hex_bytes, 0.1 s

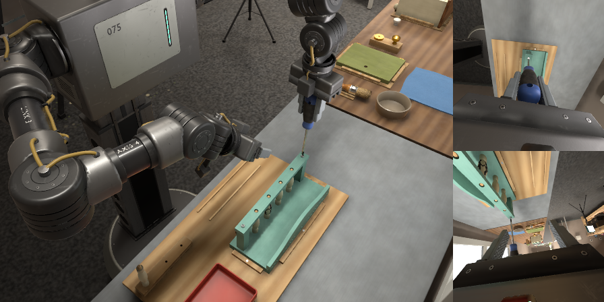R 42 690 652, 43 71 56, -80 0 61, 84. L 186 642 710, 0 100 0, 71 -1 -71, 33. Base. Camera 925, -1 74 67, 100 2 0

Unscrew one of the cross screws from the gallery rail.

8008008008008008003B67F67F78017F8805A9CFFF800800800
